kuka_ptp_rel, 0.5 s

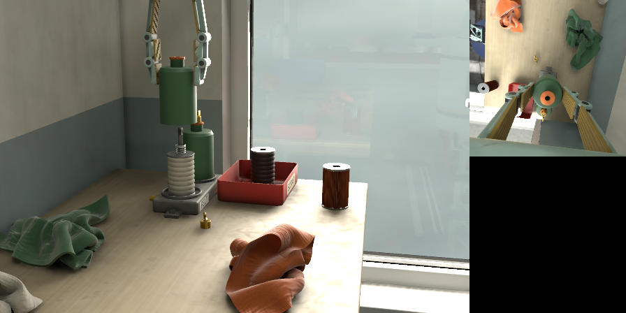R joints -70 42 94 1 45 70, 304 777 291, -2 0 -100, 1 100 0, 76. Torso joints 269. Base. Camera -934 375 436, 95 22 -24, 22 -98 0

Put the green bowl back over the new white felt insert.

PTP_REL {A1 0.53, A2 0.58, A3 -0.21, A4 0.00, A5 -0.33, A6 -0.52}
GRIP(66.4)
